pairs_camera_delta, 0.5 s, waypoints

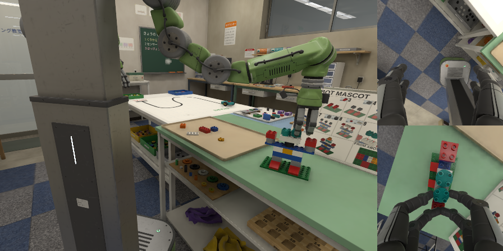R 389 21 680, -1 95 30, 40 -27 88, 25, tips 18 -18 146, 18 23 146, -18 6 141, -18 -5 141. L -427 -238 1165, -2 95 30, 96 9 -25, 126, tips 18 74 147, 18 -74 147, -18 -74 147, -18 74 147. Base. Camera 369, 1 -95 -30

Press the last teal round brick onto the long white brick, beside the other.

R: position x=+3 y=+1 z=-1 grip=-15 thumb thumb_x=+0 thumb_y=+25 thumb_z=-11 index index_x=+0 index_y=-37 index_z=-18 middle middle_x=+0 middle_y=-18 middle_z=-10 ring ring_x=+0 ring_y=+18 ring_z=-10 | L: position x=+0 y=+0 z=+0 rotation rx=+0.0 ry=+0.0 rz=-0.1 | base forward=+0 left=+0 turn_left=+0.0
